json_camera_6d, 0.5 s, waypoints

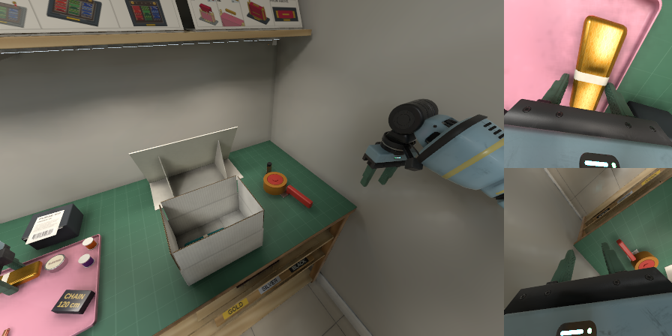R 371 39 564, 0 76 65, -99 9 -10, 50. L -715 332 559, 0 78 63, -55 -53 65, 68. Base. Camera 626, 0 -78 -62
{"right": {"position": [0.371, 0.039, 0.564], "rotation": [0.134, 0.642, -0.755, -0.991, 0.087, -0.102], "gripper": 0.050}, "left": {"position": [-0.715, 0.332, 0.559], "rotation": [-0.838, 0.347, -0.422, -0.546, -0.526, 0.652], "gripper": 0.068}, "base": [0.000, 0.000, 0.000]}

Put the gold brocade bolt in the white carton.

{"right": {"position": [0.371, 0.039, 0.564], "rotation": [0.134, 0.642, -0.755, -0.991, 0.087, -0.102], "gripper": 0.050}, "left": {"position": [-0.716, 0.332, 0.559], "rotation": [-0.838, 0.347, -0.422, -0.546, -0.526, 0.652], "gripper": 0.041}, "base": [0.000, 0.000, 0.000]}
